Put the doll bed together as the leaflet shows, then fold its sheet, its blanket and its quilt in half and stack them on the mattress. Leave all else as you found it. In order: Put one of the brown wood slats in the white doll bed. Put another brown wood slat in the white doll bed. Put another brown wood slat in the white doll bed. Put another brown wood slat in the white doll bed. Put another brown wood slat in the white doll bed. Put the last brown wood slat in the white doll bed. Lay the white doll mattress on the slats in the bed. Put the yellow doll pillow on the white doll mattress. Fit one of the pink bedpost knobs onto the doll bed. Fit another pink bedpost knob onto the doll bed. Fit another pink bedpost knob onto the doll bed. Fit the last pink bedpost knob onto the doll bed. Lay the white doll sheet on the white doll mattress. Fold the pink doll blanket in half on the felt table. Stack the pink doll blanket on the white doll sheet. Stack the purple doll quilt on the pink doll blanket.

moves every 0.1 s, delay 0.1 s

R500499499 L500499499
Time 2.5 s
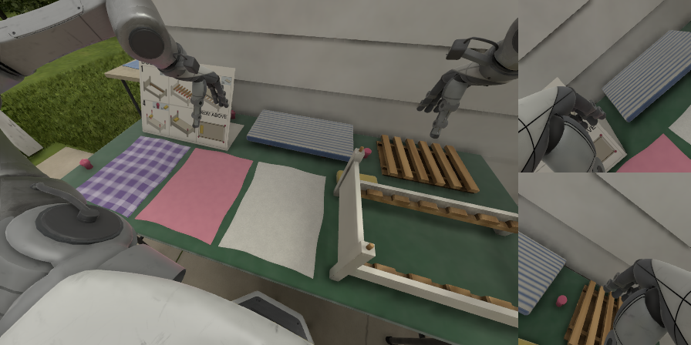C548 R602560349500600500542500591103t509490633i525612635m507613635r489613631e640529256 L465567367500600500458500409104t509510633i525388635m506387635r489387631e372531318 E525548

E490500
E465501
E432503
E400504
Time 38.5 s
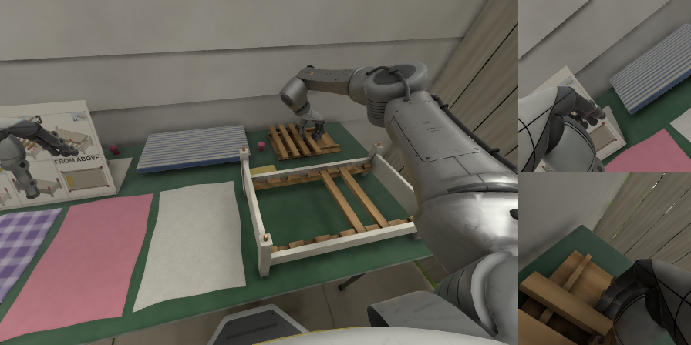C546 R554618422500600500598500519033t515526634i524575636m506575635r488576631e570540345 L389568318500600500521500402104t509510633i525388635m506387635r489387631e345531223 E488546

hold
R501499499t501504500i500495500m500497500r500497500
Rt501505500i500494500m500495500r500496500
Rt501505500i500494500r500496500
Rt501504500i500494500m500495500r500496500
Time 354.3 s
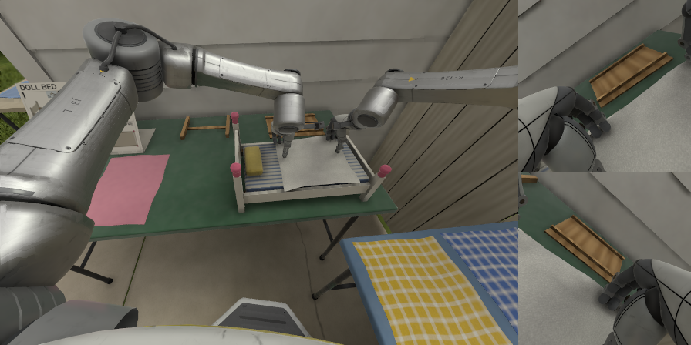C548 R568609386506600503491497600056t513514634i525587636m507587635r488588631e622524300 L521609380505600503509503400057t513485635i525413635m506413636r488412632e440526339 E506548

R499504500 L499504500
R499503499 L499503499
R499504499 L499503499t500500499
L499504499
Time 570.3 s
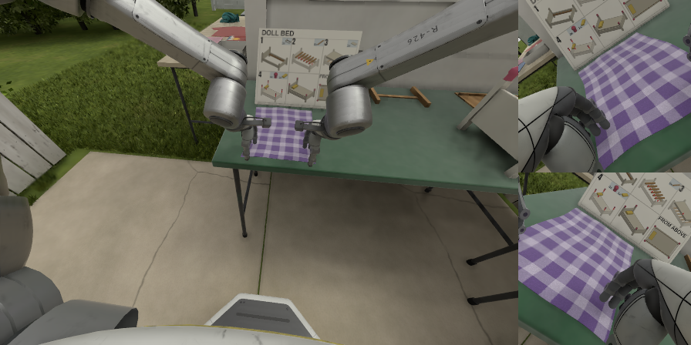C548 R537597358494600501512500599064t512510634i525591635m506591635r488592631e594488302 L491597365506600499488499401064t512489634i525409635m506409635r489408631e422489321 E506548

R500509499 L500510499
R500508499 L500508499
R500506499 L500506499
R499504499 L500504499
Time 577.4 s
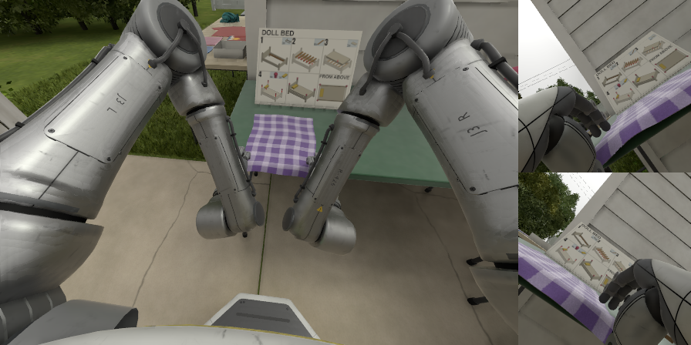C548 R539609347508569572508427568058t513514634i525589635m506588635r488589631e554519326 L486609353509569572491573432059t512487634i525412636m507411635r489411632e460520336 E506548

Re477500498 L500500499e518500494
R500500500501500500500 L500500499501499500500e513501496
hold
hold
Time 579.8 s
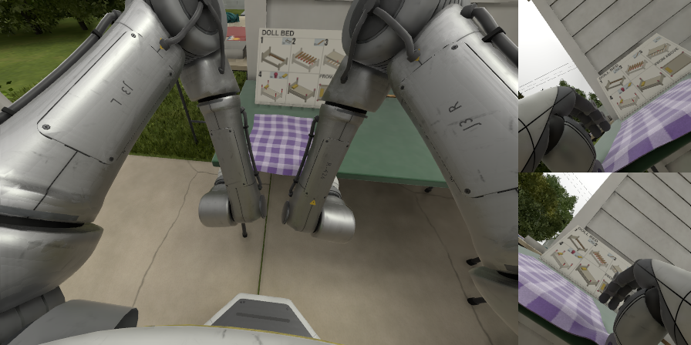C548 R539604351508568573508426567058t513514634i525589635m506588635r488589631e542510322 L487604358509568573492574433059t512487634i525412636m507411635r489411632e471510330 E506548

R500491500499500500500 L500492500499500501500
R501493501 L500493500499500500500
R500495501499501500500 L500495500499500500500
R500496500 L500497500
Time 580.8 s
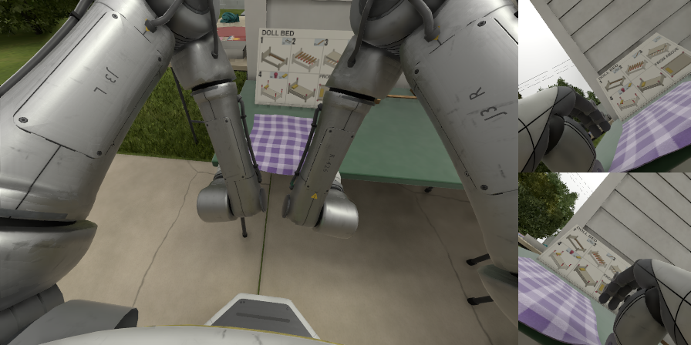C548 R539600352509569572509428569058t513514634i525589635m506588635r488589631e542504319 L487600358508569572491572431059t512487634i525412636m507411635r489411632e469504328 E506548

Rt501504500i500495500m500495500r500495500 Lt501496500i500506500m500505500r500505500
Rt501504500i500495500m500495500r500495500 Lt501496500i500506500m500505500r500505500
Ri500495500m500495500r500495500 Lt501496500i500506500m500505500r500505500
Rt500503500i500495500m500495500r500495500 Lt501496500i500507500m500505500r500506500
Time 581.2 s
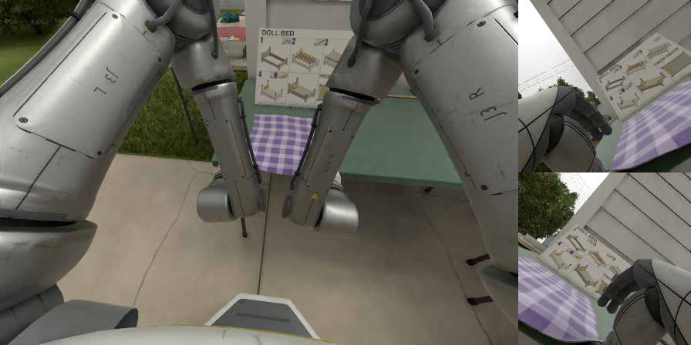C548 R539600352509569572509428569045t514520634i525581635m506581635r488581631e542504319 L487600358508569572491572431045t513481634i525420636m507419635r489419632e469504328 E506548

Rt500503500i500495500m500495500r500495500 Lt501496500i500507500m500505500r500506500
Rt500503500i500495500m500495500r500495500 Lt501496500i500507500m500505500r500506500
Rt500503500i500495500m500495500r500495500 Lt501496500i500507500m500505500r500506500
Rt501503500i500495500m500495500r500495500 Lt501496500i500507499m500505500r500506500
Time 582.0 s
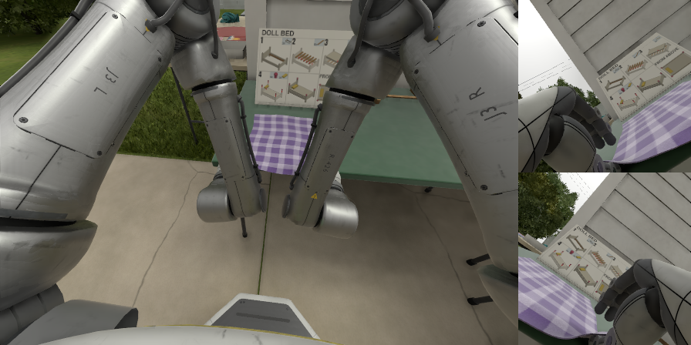C548 R539600352509569572509428569024t515527634i525568636m506568635r488568631e542504319 L487600358508569572491572431022t515473634i525438635m507432635r489434632e469505329 E506548

Rt501504501i500494500m500495500r500495500 Li500505500m500505500r500506500
Ri500494500m500495500r500495500 Li500505500m500505500r500506500
Rt501505500i500494500m500495500r500495500 Li500506500m500505500r500506500
Rt501506500i500494500m500495500r500494500 Li500506499m500505500r500506499
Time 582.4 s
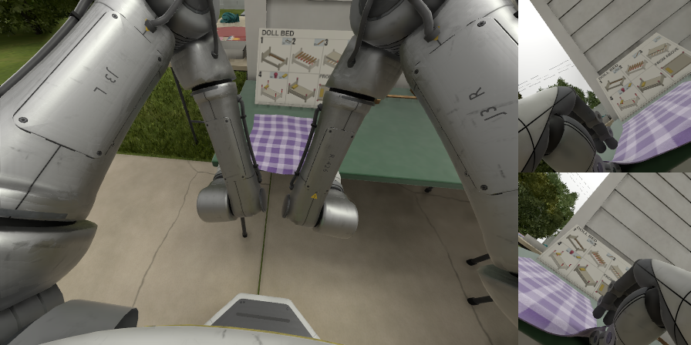C548 R539600352509569572509428569013t515532635i525561636m506562635r488561632e542504319 L487600358508569572491572431017t515474634i525444636m507438636r489442632e469504328 E506548

Rt501506500i500494500m500495500r500494500 Li500504499m500505500r500505499
Rt501505500i500493499m500495500r500494500 Lm500506500
Rt501506500m500495500r500495500 Lm500506500
Rt501506500m500495500 Lt501491499i499503499m500501499
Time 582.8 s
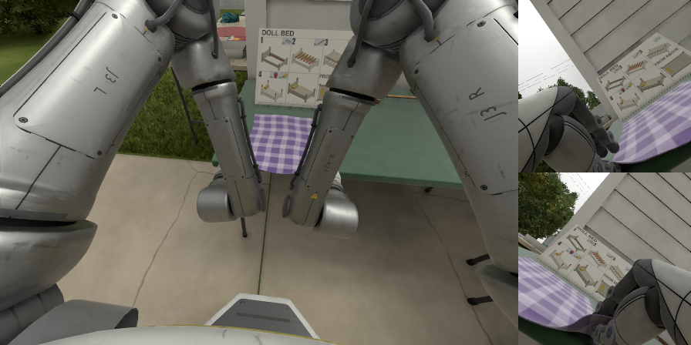C548 R539600352509569572509428569000t516538635i525554636m506555636r488554632e542504319 L487600358508569572491572431011t515473634i525449635m507445636r489449631e469504328 E506548

Rt501504499m500498499 Lt502479495i497508496m500503497
Rt502518494i497492497m500494497 Lt503476494i497509496m499503497
Rt504531487i495485493m499490494 Lt502484496i499503499m500502499
R500500500t505540481i494480490m499487493 L500499501t500491498i500502500m500499501
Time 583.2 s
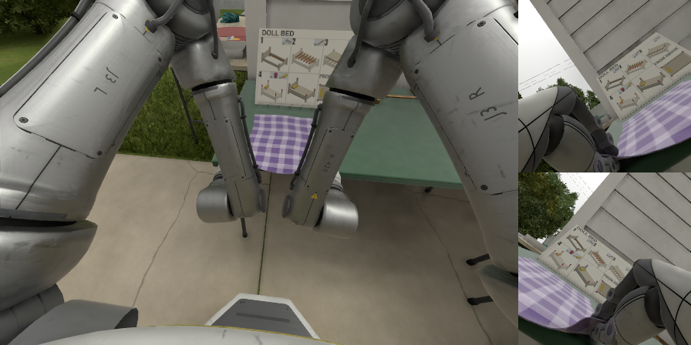C548 R539600352509569572509428569000t516538635i525552635m507554637r488551632e542504319 L487601358508570571491572431000t515468634i523455632m507449634r489449631e469504329 E506548

Rt505539481 Lt500491498m500500501
Rt505539482i493482491 L500499498t501489497i499505498m500502500
R500500498t505539481i494481490 L500500497t501488497
R500501497t505539481 L500501497t501487496i498506498m500503499
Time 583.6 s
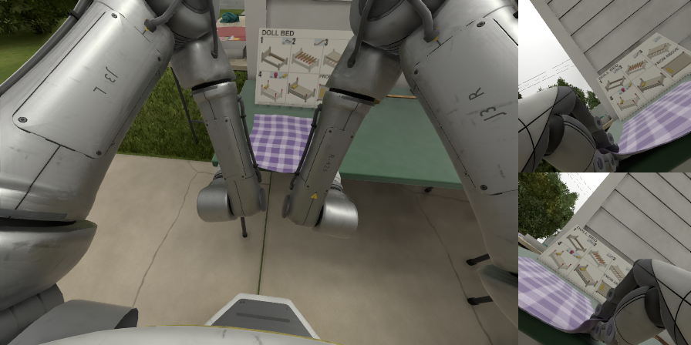C548 R539600352509569572509428569000t517539635i525551635m509554636r488551632e542504319 L487600359508569572491572431000t516464634i524452634m506449634r489449631e469504328 E506548

R500502497t505539481 L499501498t501485495i498506497
R500501497t505538481 L499501498t501485495i498508497m499504498
R499501497t505538482 L500501497t501484495
R499501497t505538482 L500501497t501483494i497509496
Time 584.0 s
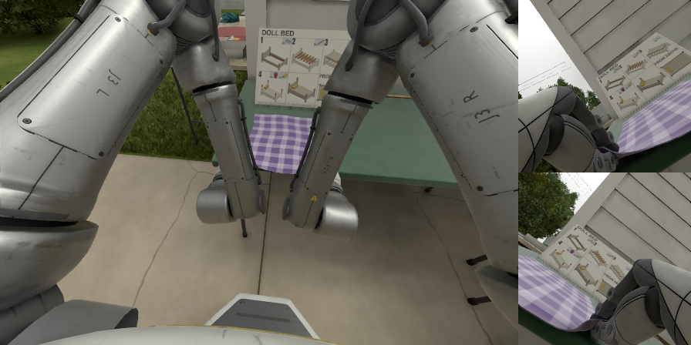C548 R539601351509569572509428569000t517539635i525552635m509555636r488551632e541505320 L487601358508569572491572431000t517462633i524450634m507450634r489449631e469505329 E506548

R500501498t505538482 L500501497t502482494m500504498
R500501498t505538482 L500502497t502481493i497509496m500505498
R500501497t505538482 L500502497t502480492i497510495m500505497
R499502497t505538482 L500501497t502479492m500506497
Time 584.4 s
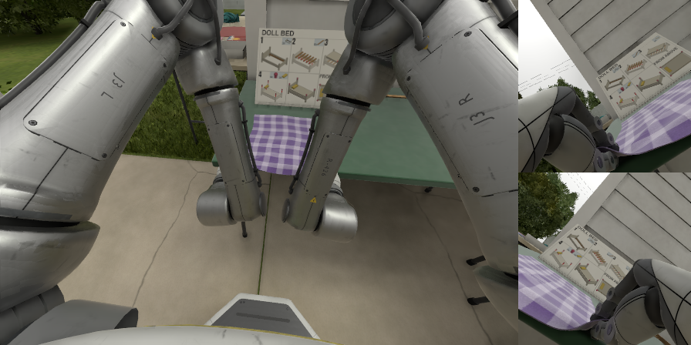C548 R539602350509569572509428569000t517540635i525552635m509555637r488551632e541506320 L487602357508569572491572431000t517462633i524451634m506450634r489449631e470507329 E506548

R499502497t505537482 L500501497t502478492
R499502497t505536482 L499502497t502478491i494510495
R500502497t504535482 Lt502477490i494511494m499507496e506502499
R500502497t504535482 L500501497t502476490i493512494e510501497
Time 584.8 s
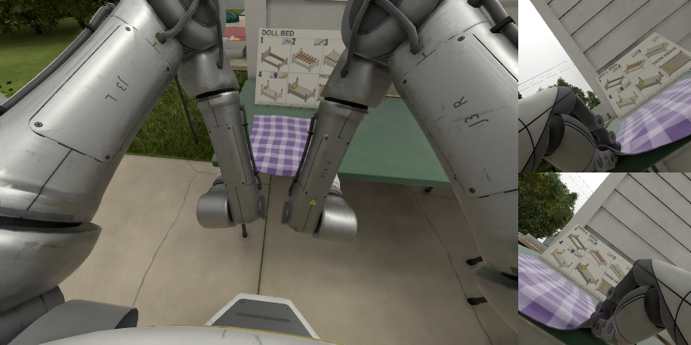C548 R539603349509569572509428569000t517542634i525554636m509554637r488551632e540508321 L486603356508569572491572431000t517460633i527451634m507450635r489449631e470508330 E506548

R500501497t504535482 L500501497t502475489i495514493e511500496
R499501497t504535482 L500501497t503474489i496516492m498508496e509501497
R499501498t504535482 L500501497t503473488e505502499
R500501498t504535482 L500502497t503472487i495517491m498509495
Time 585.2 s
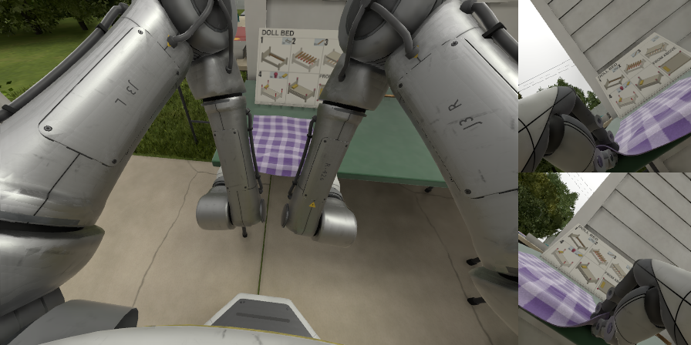C548 R539603348509569572509428569000t517542634i525554636m509554637r488551632e540509321 L486603355509569572491572431000t517460633i525449634m507450635r489449631e475508328 E506548

R500501497t504535482 L500503497t503471487
Rt504535482 Lt503471486i494518491
Rt504535482 L499502498t503471486
R500500499t504535482 Lt503471486
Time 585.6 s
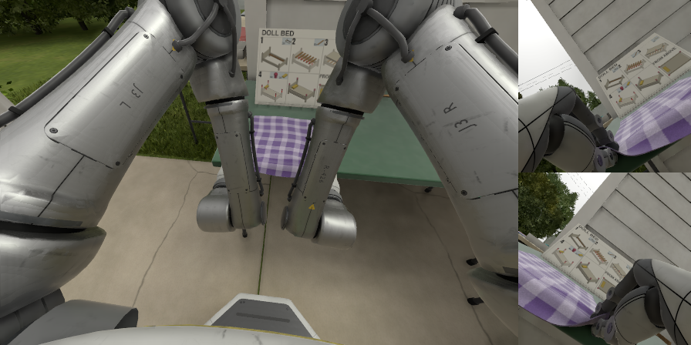C548 R539604348509569572509428569000t517542634i525554636m509554637r488551632e540510322 L486604355509569572492573432000t517459633i525449635m505450635r489449631e476509328 E506548

Rt504535482 L500502499499500500500t503471486
Rt504535482 Lt503471486
Rt504535482 Lt503471486
Rt504535482 Lt503471486
Rt504535482 Lt503471486
Rt504535482 Lt503471486
R500499500t504535482 L499500499t503471486
R500497501t504535482 L500499499t503471486
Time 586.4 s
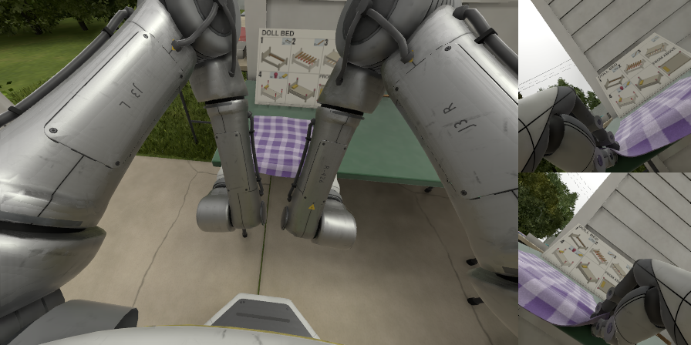C548 R539604348509569572509428569000t517543634i525554636m509554637r488551632e540510322 L486604355509569572492572432000t517459633i526449635m505450635r489449631e476509328 E506548

R500494501499500500500t504535482 L500496500t503471486
R500492502t504535482 L500493501t503471486
R500491502t504535482 L500491502499500500500t503471486
R500489503t504535482 L501489503t503471486
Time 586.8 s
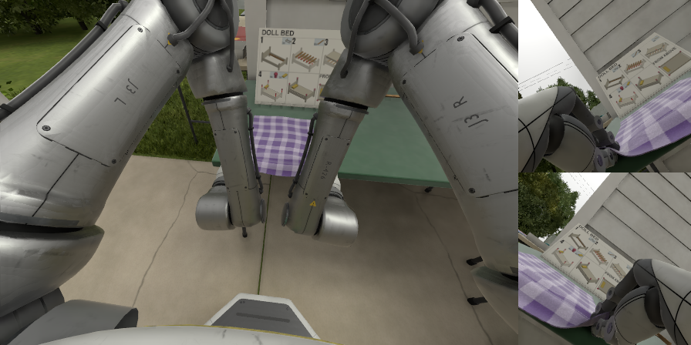C548 R539602348509570571509429569000t517543634i525554636m509554637r488551632e540507320 L486602355509569571492572431000t517458633i526450635m505451634r489449631e475507327 E506548

R500487504499500500500t504535482 L501487504499500500500t503471486
R501486504t504535482 L501485504t503471486
R501484505499500500500t504535482 L501483505499500500500t503471486
R501482506499500500500t504535482 L501482506498500500500t503471486
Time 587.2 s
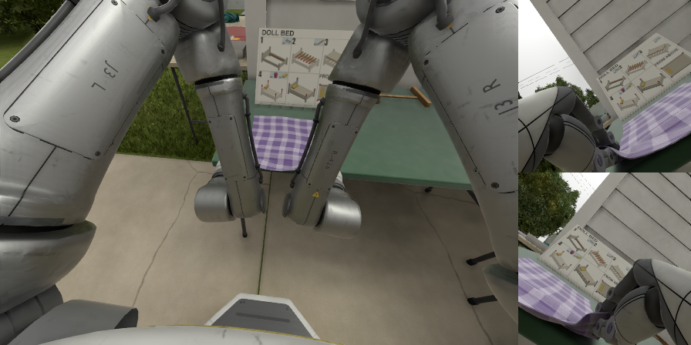C548 R539597350509571570509429570000t517543634i525554636m509554637r488551632e542500317 L487597357509571570491571430000t517458633i526450635m505451634r489449631e472500325 E506548

R501480507498500500500t504535482 L501481507t503471486
R501479508498500501500t504535482 L501479508498500500500t503471486
R501478509498500501500t504535482 L501478508498500500500t503471486
R501477510497500500500t504535482 L501477509498500501500t503471486
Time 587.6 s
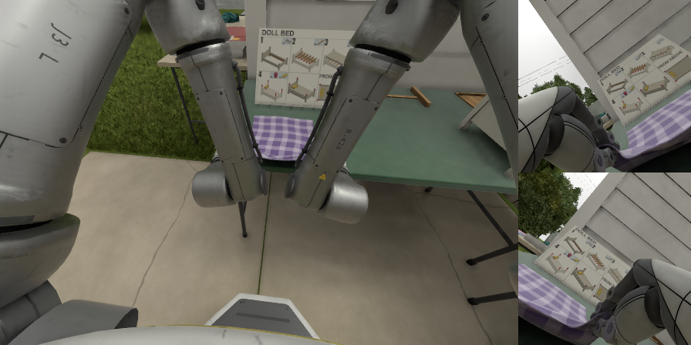C548 R540589354509572568509431572000t517543634i525554636m509554637r488551632e546489311 L487589360508573568491569428000t517458633i526450635m505451634r489449631e467489320 E506548

R501476510497500500500t504535482 L501476510497500501500t503471486
R501475509498500500500t504535482 L501476510497500500500t503471486
R502475509497500501500t504534482e519476479 L501476509497500500500t503471486e477477485
R502476510497500501500t504534483e530479480 L502475510497500500500t503471486e468481488
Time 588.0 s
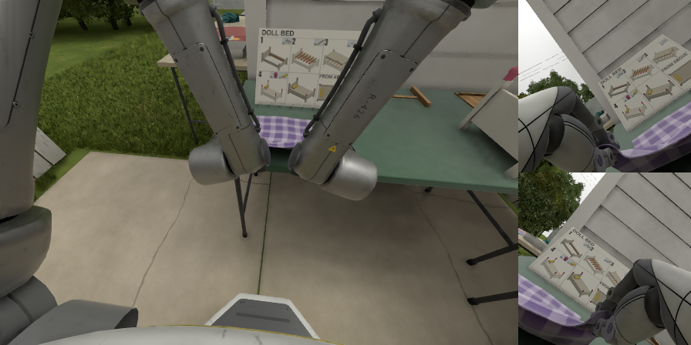C548 R540580359508575566509434574000t517543634i525554636m509555637r488551632e551476302 L488580365508575565491566425000t517458633i526450635m505451634r489449631e460477312 E506548

R502475511497500500500t504533483e536483481 L502474511497500500500t503471486e463484489
R502475511496500500500t504533483e537486480 L501474511496500500500t503471486e462487489
R502473511496499501500t504532484e540489481 L502473511496501500500t503471486e459491491
R502472511496499501500t504532484e543494482 L502472511496501500500t503471486e458496494
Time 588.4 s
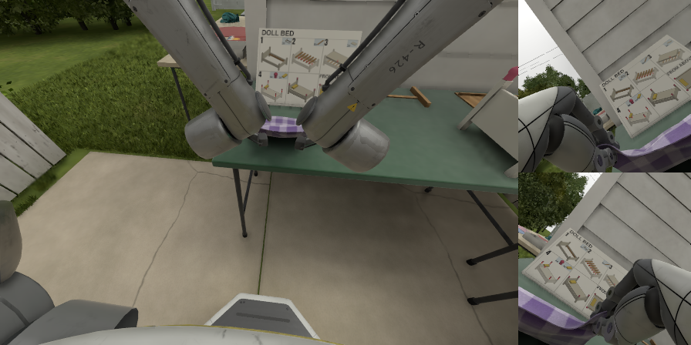C548 R541569363508578561510438578000t518545634i526555636m509554637r488551632e565468293 L488569370507579561491562422000t517458633i526449635m505451634r489449631e446469306 E506548

R502472511497500501500t504532484e543499484 L502473511496500500500t503471486e461498494
R503472511497500501500t504532484e540503486 L502473511496500500500t503471486e468499493
R503473511496499501500t504532484e537505487 L503472511497501500500t503471486e473499493
R503472511496499502500t504532484e529503488 L503471511497501500500t503471486e481497491
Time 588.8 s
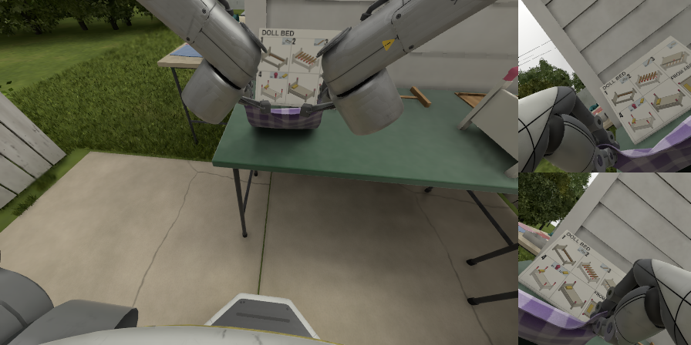C548 R542557369507582557510442581000t518545634i526555636m509554637r488551632e583467285 L489558375507582556490557418000t517458633i526449635m505451634r489449631e429467303 E506548

R504472511497499502500t504532484e517499487 L502472510497501500500t503471486e488495491
R504472510498500501500t504532484e513499489 L503472510497500499500t503471486e485500495
R504472509498500500500t504532484e517503492 L504472509497500499500t503471486e487502497
R504472509498500500500t504532484e514502492 L504473509t503471486
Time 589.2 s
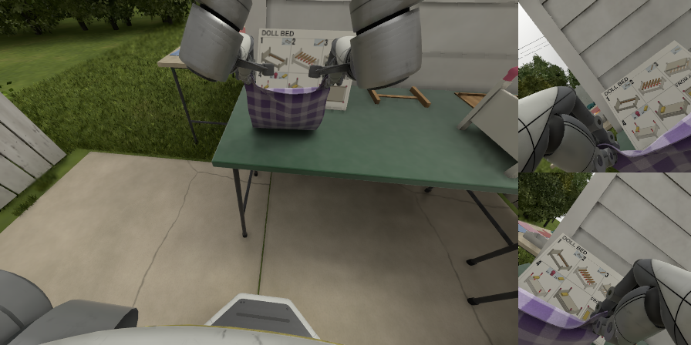C548 R543547373505585553510447584000t518545634i526555636m509554637r488551632e592466279 L491547379507584553489554416000t517458633i526449635m505451634r489449631e422466299 E506548

R506472508t504532484e508499491 L506472508499500500500t503471486
R507472507499499501500t504532484e510501492 L506472507499500500500t503471486
R507472507t504532484e515506496 L506472506t503471486e498500499
R507473507t504532484e513506497 L507473506t503471486e495504505
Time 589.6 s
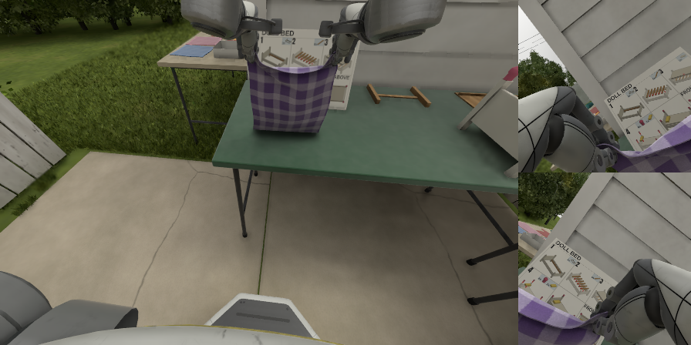C548 R546534377505586551510449586000t518545634i526555636m509554637r488551632e598466275 L493534384508586550490551415000t517458633i526449635m505451634r489449631e421463295 E506548

R508474507500499500500t504532484 L508475505500499500500t503471486e499503504
R509475506500498500500t504532484 L509475503500498500500t503471486
R511476504501497500500t504532484 L510475500500497500500t503471486
R512477504501497500500t504532484 L512477498500497500500t503471486
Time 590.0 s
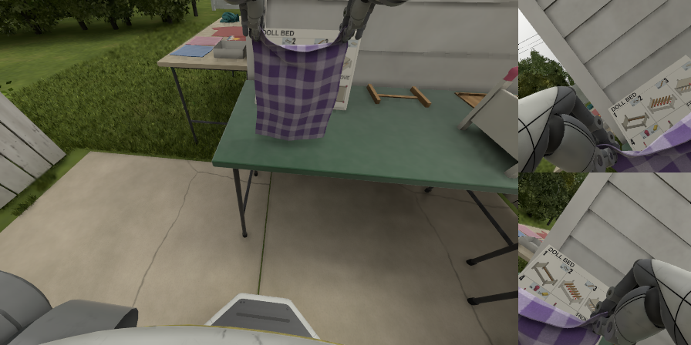C548 R549523381504587550509450586000t518546634i526555636m509554637r488551632e603468272 L497523386507586550491550414000t517458633i526449635m505451634r489449631e421464295 E506548

R513478504501496500500t504532484 L514479496501496500500t503471486
R514480504501495500500t504532484 L514480495501495499500t503471486
R515480504501495501500t504532484 L514480494501495499500t503471486
R515480504501495501500t504531484 L515481494501495500500t503471486
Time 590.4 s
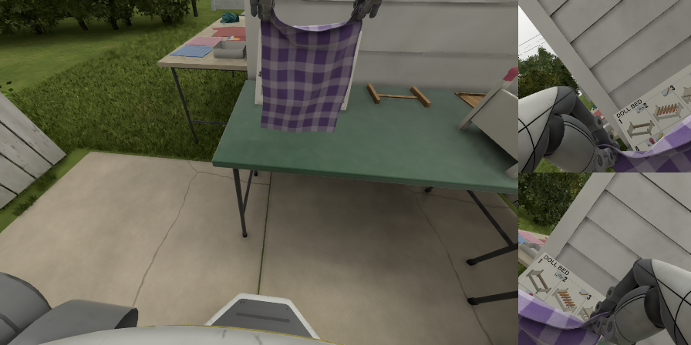C548 R555514383501586551503449586000t518546634i526555636m509554637r488551632e608470269 L503514385504586551496551414000t517458633i526449635m505451634r489449631e427461294 E506548

R514481503501494500500t504531484 L514481493501495500500t503471486
R514482503501494500500t504531484 L514482493501495500500t503471486
R512483503501495500500t504532484 L513483494501495500500t503471486
R511485503501496500500t504532484 L511484495501495500500t503471486e521496495
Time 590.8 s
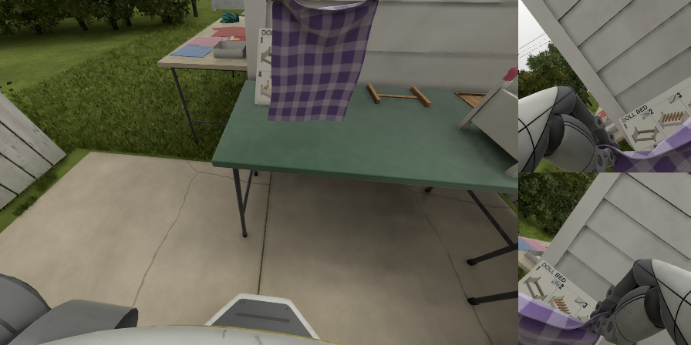C548 R561505385496585552497448585000t518546634i526555636m509554637r488551632e615474267 L509506383500586552503552414000t517458633i526449635m505451634r489449631e435459292 E506548

R509487502501496500500t504531484 L508487496501496500500t503471486
R507489501501497500500t504531484 L506490496501497500500t503471486
R505493500500498500500t504532484 L504492497t503471486
R501495500t504532484 L502495498501499500500t503471486
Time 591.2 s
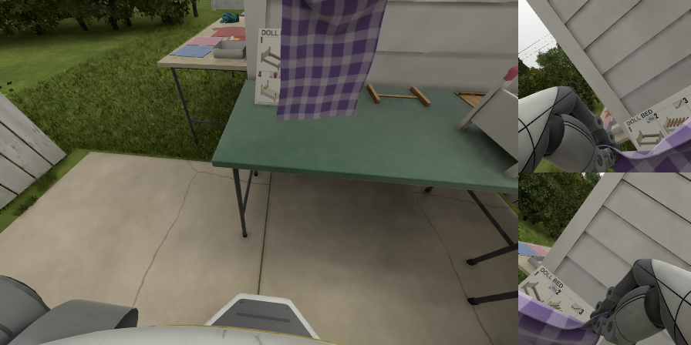C548 R565500387494585552492447585000t518546634i526555636m509554637r488551632e618478266 L513501382497585552508552415000t517458633i526449635m505451634r489449631e441457290 E506548

R500496500t504532484 L500497498t503471486
R499498499t504531483 Lt503471486
Rt504531483e499499500 Lt503471486
Rt504531484 Lt503471486
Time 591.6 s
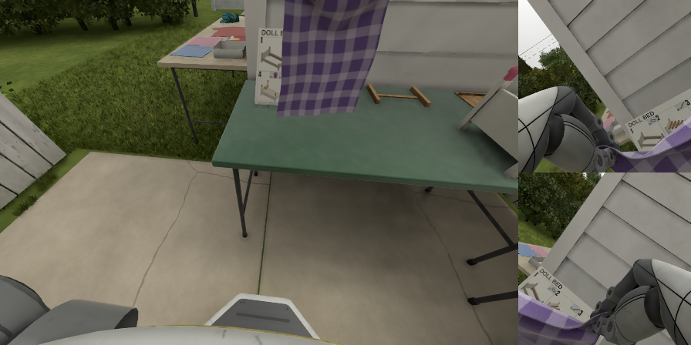C548 R567499387493585552491447585000t518546634i526555636m509554637r488551632e619479267 L514499381496585553509553416000t517458633i526449635m505451634r489449631e443457289 E506548

Rt504532484 Lt503471486
Rt504532484 Lt503471486
Rt504532484 Lt503471486
Rt504532484 L498499499t503471486
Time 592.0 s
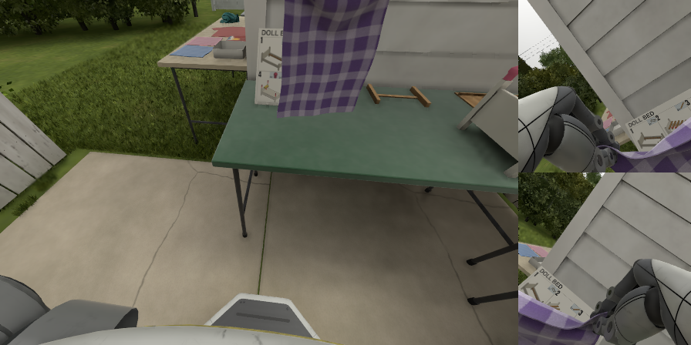C548 R567499387493585552491447585000t518546634i526555636m509554637r488551632e619478266 L514499381496585553509553416000t517458633i526449635m505451634r489449631e443457289 E506548

R497498499t504532484 L497499499t503471486
R496498499t504532484 Lt503471486
Rt504531484 Lt503471486
Rt504531483 Lt503471486
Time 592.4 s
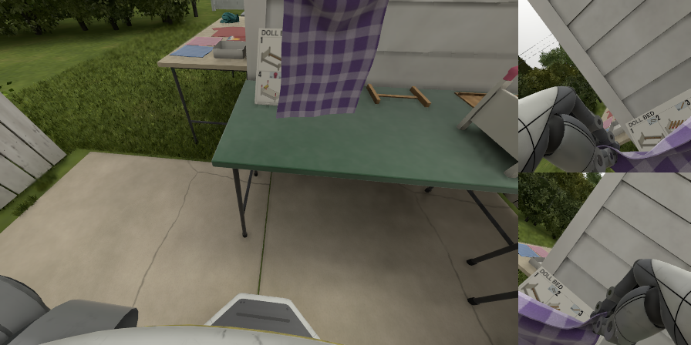C548 R566499387493585552491447585000t518546634i526555636m509554637r488551632e618478266 L514499381496585553509553416000t517458633i526449635m505451634r489449631e442457289 E506548

Rt504532483 Lt503471486
Rt504532484 Lt503471486
R499497499t504531484 L498497499t503471486
R499490499t504531484e500492501 L498490499t503471486e501492503
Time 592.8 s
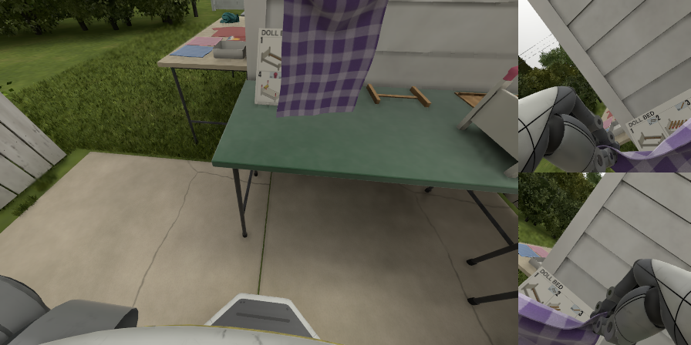C548 R566499387493585552491447585000t518546634i526555636m509554637r488551632e618478266 L514499381496585553509553416000t517458633i526449635m505451634r489449631e442457289 E506548

R498482498t504532484e500483501 L499482499t503471486e502483503
R498475498t504532484e500479502 L499476498t503471486e502479502
R499473498t504531484e499480502 L499474498t503471486e501480502
R499476499t504532484e499480502 L498475499t503471486e501481502
